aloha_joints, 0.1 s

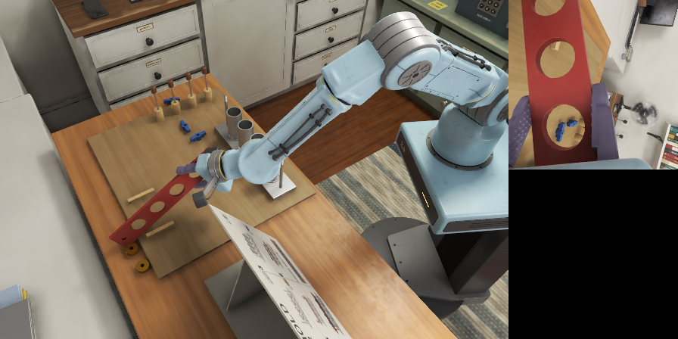R joints -26 51 -16 92 -132 34 -135, 767 99 1009, 86 -29 -42, 46 5 89, 56. Torso joints 579. Camera 640 693 1703, -4 -64 -76, -100 7 -2
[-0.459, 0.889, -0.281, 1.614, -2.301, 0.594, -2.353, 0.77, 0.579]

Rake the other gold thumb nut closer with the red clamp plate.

[-0.451, 0.885, -0.280, 1.611, -2.310, 0.589, -2.348, 0.65, 0.580]
